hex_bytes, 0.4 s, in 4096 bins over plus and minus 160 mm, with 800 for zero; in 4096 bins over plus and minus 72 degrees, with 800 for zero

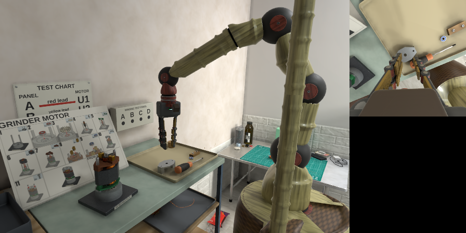R -28 316 876, -1 100 -1, 90 1 43, 31. Camera 440, 0 22 97, 100 0 0

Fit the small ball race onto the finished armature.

99ECDE9CB8067F992FC31
